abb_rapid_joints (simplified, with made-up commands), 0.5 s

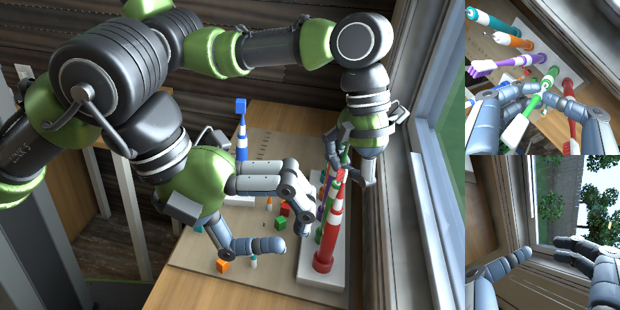R joints 10 -11 141 -1 -105 -3, 501 -300 341, 89 -15 -42, 43 -3 90, 29, tips 0 -24 129, 12 23 131, -12 23 131. L joints -26 34 73 13 -85 141, 620 -39 222, -5 27 -96, 41 -87 -27, 0, tips 0 7 128, 12 -10 131, -12 -6 129. Torso joints 763. Base. Camera 446 -545 623, -4 80 -60, 100 5 1
T_ROB_R: MoveAbsJ [10.5,-10.8,140.8,-1.3,-104.9,-2.9], v10, fine, tool0;
T_ROB_R: g_MoveTo 29.4;
T_ROB_R: Set_thumb [0.0,-23.7,129.4];
T_ROB_R: Set_index [11.5,22.9,130.8];
T_ROB_R: Set_middle [-11.5,22.9,130.8];
T_ROB_L: MoveAbsJ [-26.3,34.0,72.5,12.8,-85.1,140.7], v10, fine, tool0;
T_ROB_L: g_MoveTo 0.0;
T_ROB_L: Set_thumb [0.0,7.2,127.6];
T_ROB_L: Set_index [11.5,-10.4,131.1];
T_ROB_L: Set_middle [-11.5,-5.7,128.9];
Set_torso [763.5];
Set_base [0.0,0.0,0.0];

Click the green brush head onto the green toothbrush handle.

T_ROB_R: MoveAbsJ [10.5,-10.7,140.7,-1.3,-104.9,-2.9], v10, fine, tool0;
T_ROB_R: g_MoveTo 29.7;
T_ROB_R: Set_thumb [0.0,-23.6,129.6];
T_ROB_R: Set_index [11.5,22.7,131.1];
T_ROB_R: Set_middle [-11.5,22.7,131.1];
T_ROB_L: MoveAbsJ [-26.6,33.6,69.8,12.1,-82.1,139.6], v40, fine, tool0;
T_ROB_L: g_MoveTo 0.3;
T_ROB_L: Set_thumb [0.0,2.2,125.6];
T_ROB_L: Set_index [11.5,2.6,121.1];
T_ROB_L: Set_middle [-11.5,-3.7,128.9];
Set_base [0.1,0.0,0.0];
